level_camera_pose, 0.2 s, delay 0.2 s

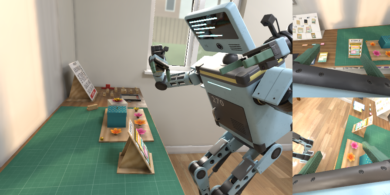R 99 159 977, 14 61 -78, -78 -41 -46, 110. L 257 44 504, -87 45 -18, -5 30 95, 110. Base. Camera 430, 2 29 96, 100 -7 0
R525540494514561422422459454110 L564511376413545482495530595110 B500500500

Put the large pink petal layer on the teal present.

R525540495 B517550510
